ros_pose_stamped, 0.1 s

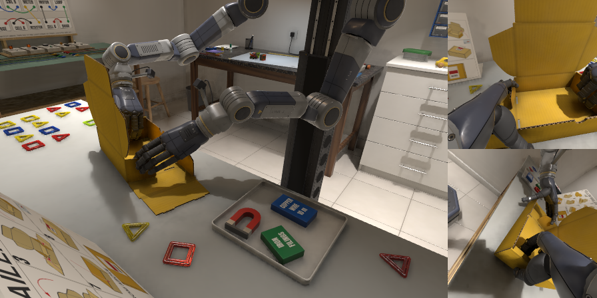R 576 -256 832, 16 -7 -98, 15 99 -5, 20, tips 15 28 125, 24 63 125, 6 62 125, -11 43 73, -21 39 59. L 597 -61 841, 8 -60 -80, -100 -1 -10, 96, tips 15 31 111, 24 -124 112, 2 -127 112, -13 -124 110, -29 -120 90. Base. Camera 961 498 1209, -65 -60 -47, -69 72 3
right_pose: {position: {x: 0.5759, y: -0.2560, z: 0.8321}, orientation: {x: 0.074, y: 0.993, z: -0.029, w: 0.084}}
right_gripper: {position: 0.0199}
right_thumb: {thumb_x: 0.0148, thumb_y: 0.0276, thumb_z: 0.1252}
right_index: {index_x: 0.0236, index_y: 0.0629, index_z: 0.1253}
right_middle: {middle_x: 0.0064, middle_y: 0.0622, middle_z: 0.1254}
right_ring: {ring_x: -0.0106, ring_y: 0.0426, ring_z: 0.0731}
right_little: {little_x: -0.0211, little_y: 0.0393, little_z: 0.0592}
left_pose: {position: {x: 0.5969, y: -0.0610, z: 0.8407}, orientation: {x: 0.662, y: -0.678, z: 0.256, w: 0.189}}
left_gripper: {position: 0.0960}
left_thumb: {thumb_x: 0.0148, thumb_y: 0.0313, thumb_z: 0.1114}
left_index: {index_x: 0.0235, index_y: -0.1238, index_z: 0.1121}
left_middle: {middle_x: 0.0016, middle_y: -0.1265, middle_z: 0.1122}
left_ring: {ring_x: -0.0127, ring_y: -0.1243, ring_z: 0.1103}
left_little: {little_x: -0.0292, little_y: -0.1198, little_z: 0.0897}
base: {forward: 0.0000, left: 0.0000, turn_left: 0.000}

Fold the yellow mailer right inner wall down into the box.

right_pose: {position: {x: 0.5762, y: -0.2574, z: 0.8380}, orientation: {x: 0.079, y: 0.993, z: -0.029, w: 0.084}}
right_gripper: {position: 0.0034}
right_thumb: {thumb_x: 0.0150, thumb_y: 0.0300, thumb_z: 0.1239}
right_index: {index_x: 0.0236, index_y: 0.0579, index_z: 0.1253}
right_middle: {middle_x: 0.0063, middle_y: 0.0572, middle_z: 0.1254}
right_ring: {ring_x: -0.0096, ring_y: 0.0400, ring_z: 0.0662}
right_little: {little_x: -0.0217, little_y: 0.0391, little_z: 0.0594}
left_pose: {position: {x: 0.5964, y: -0.0601, z: 0.8397}, orientation: {x: 0.661, y: -0.681, z: 0.242, w: 0.202}}
left_thumb: {thumb_x: 0.0148, thumb_y: 0.0283, thumb_z: 0.1134}
left_index: {index_x: 0.0195, index_y: -0.1218, index_z: 0.1131}
left_middle: {middle_x: 0.0056, middle_y: -0.1235, middle_z: 0.1132}
left_ring: {ring_x: -0.0127, ring_y: -0.1193, ring_z: 0.1143}
left_little: {little_x: -0.0282, little_y: -0.1157, little_z: 0.0937}
base: {forward: -0.0001, left: 0.0000, turn_left: 0.000}
